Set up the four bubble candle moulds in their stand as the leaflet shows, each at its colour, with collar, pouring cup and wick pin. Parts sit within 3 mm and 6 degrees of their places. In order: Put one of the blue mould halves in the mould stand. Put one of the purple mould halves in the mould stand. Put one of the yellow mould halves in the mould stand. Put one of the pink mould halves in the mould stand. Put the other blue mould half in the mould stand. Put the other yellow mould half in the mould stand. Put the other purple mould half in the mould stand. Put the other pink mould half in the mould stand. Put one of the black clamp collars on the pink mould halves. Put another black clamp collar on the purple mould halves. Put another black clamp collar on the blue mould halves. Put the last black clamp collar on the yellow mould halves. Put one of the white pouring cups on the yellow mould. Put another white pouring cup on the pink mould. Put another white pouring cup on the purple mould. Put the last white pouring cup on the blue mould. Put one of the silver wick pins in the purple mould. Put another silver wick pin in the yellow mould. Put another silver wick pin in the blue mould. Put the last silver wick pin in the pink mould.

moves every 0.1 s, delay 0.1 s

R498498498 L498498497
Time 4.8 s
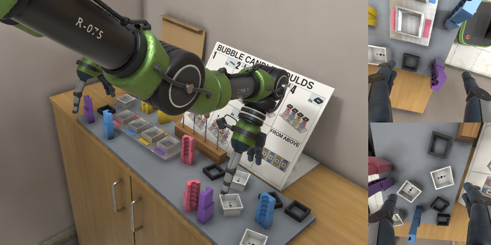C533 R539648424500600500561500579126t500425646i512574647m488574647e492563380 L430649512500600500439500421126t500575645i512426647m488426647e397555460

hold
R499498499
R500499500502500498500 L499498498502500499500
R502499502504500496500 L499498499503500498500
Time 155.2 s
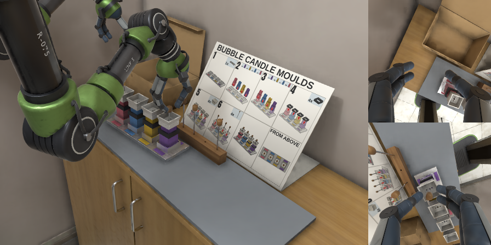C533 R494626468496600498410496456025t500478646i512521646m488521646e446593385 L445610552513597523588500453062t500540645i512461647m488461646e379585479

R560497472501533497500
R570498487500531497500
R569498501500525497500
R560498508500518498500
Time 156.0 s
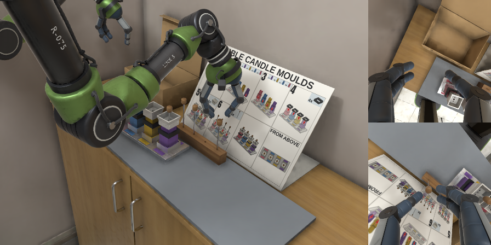C533 R528625460500600500400500507026t500478645i512521646m488521646e458590395 L446610552513597523588500453062t500540645i512461647m488461646e379585479

R500499499
hold
hold
hold
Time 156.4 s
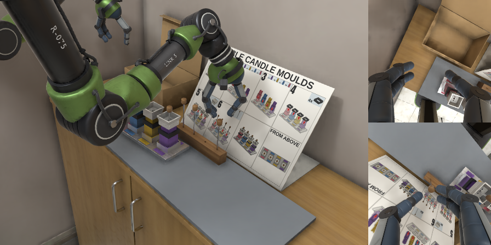C533 R529625460500600500400500508026t500478645i512521646m488521646e459590395 L445610552513597523588500453062t500540645i512461647m488461646e379585479

R499501500t500502500i500499500m500499500
R499503500t500508497i500494498m500494498
R498508500t500503499i500498500m500498500
R499513500t500509497i500493498m500493498
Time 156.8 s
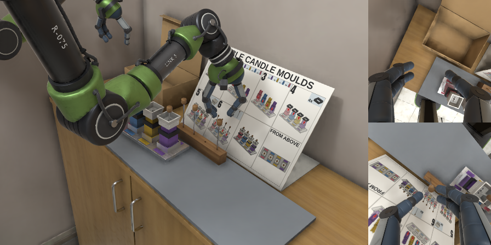C533 R529625461500600500400500508023t500480645i512520646m488520646e459590395 L445610552513597523588500453062t500540645i512461647m488461646e379585479

R499517499t500500501i500500501m500501501
R500518499t500506499i500495499m500496499
R499514499t500495502i500503501m500503501
R499509499i500503501m500502501
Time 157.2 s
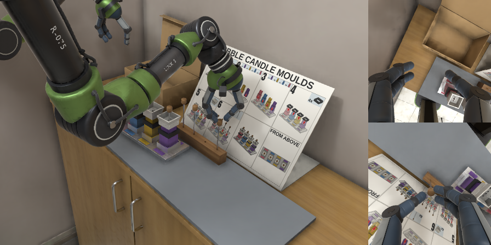C533 R529631461500600500400500508014t500485644i512516646m488516645e458590395 L445610552513597523588500453062t500540645i512461647m488461646e379585479

hold
hold
hold
R500499499t500503500i500496500m500497500
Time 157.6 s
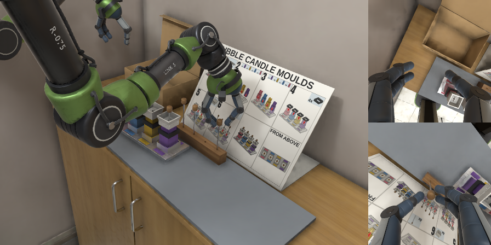C533 R528633461500600500400500508020t500481645i512519647m488518646e458590394 L445610552513597523588500453062t500540645i512461647m488461646e379585479

Rt500504500i500495500m500496500
Rt500504500i500495500m500496500
Rt500504500i500495500m500496500
Rt500504500i500496500m500496500
Rt500503499i500497499m500498499
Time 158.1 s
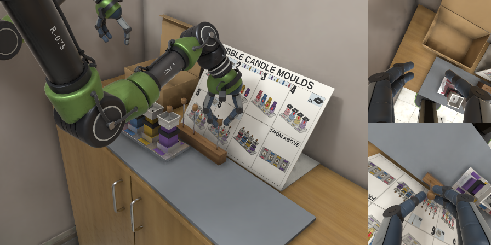C533 R529633461500600500400500508012t500485645i512514647m488514646e458590394 L445610552513597523588500453062t500540645i512461647m488461646e379585479

Rt500511496i500491497m500491497
Rt500518491i500485494m500485494
Rt500519490i500485493m500485493
R499494499t500517492i500486494m500486494
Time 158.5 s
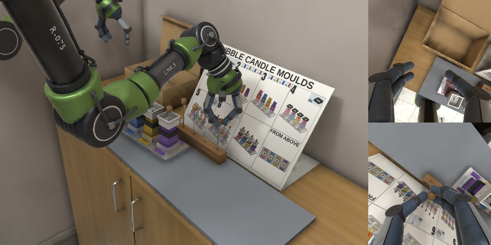C533 R529633461500600500400500508004t500489644i512510646m488511646e458590394 L445610552513597523588500453062t500540645i512461647m488461646e379585479

R499486499t500515493i500489495m500487495
R499471499t500514494
R497459501500499500500i500490496m500488495
R489454504500495501500t500513494
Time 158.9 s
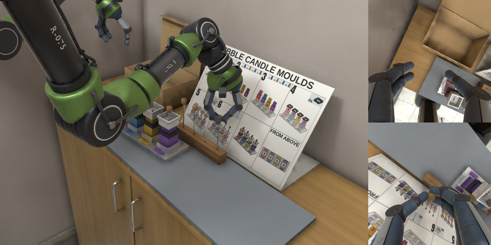C533 R528629461500600500400500508002t500490644i512508645m488511646e458590395 L445610552513597523588500453062t500540645i512461647m488461646e379585479

R477456510500489501500i500491496
R461459517499480501500t500512495m500489496
R448459524499473501500t500511495i500492497
R438458528499468502500
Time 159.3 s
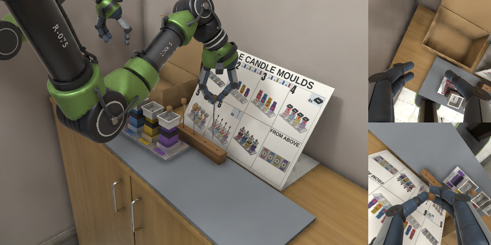C533 R522614464500600500400500497002t500490644i512508646m488511646e458589397 L445610552513597523588500453062t500540645i512461647m488461646e379585479

R434456530500466502500m500490496
R432456531500466502500t500510496i500493497
R434459530499466502500
R440472527499469502500t500509496
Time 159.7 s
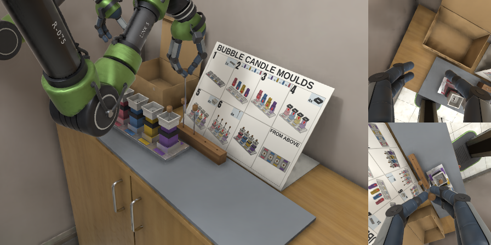C533 R501600474499600499408498460003t500490644i512509646m488511646e454589401 L445610552513597523588500453062t500540645i512461647m488461646e379585479

R449488523499473502500
R464511516500481502500i500494497m500491496
R478528509500489501500
R490531503
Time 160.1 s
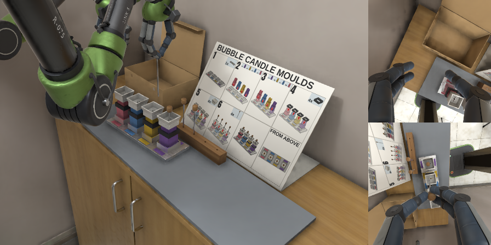C533 R484594484498600497426496433003t500490644i512508646m488511646e451588406 L445610552513597523588500453062t500540645i512461647m488461646e379585479

R496524499
hold
Rt500510496i500493497m500490496
R500501499
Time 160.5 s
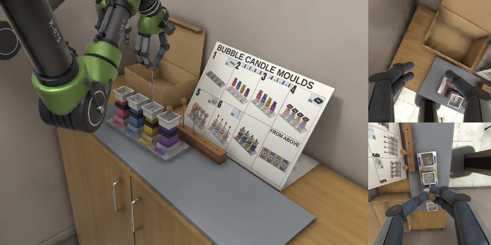C533 R481603485498600497429496430003t500490644i512509645m488511646e449589402 L445610552513597523588500453062t500540645i512461647m488461646e379585479

hold
hold
hold
R500500499500500501500
R500501499
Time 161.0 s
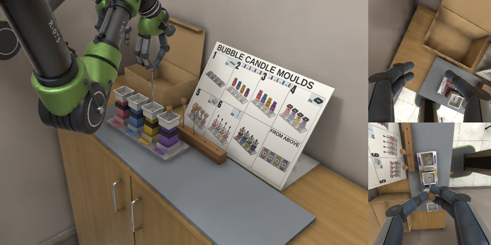C533 R481603485498600497429496430003t500490644i512509645m488511646e449589401 L445610552513597523588500453062t500540645i512461647m488461646e379585479

R500504499501500501500
R500507499501500501500
R500509499
R500510499
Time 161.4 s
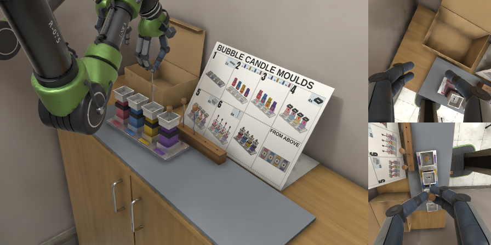C533 R481605485496600497429496430003t500490644i512509645m488511646e449590401 L445610552513597523588500453062t500540645i512461647m488461646e379585479

R500508499
R500505498
hold
hold
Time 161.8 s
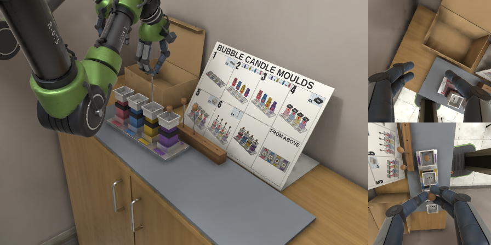C533 R481608485496600498429495430003t500490644i512509645m488511646e448590400 L445610552513597523588500453062t500540645i512461647m488461646e379585479

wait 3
R499503499
R499508499
R499518499
R500527499
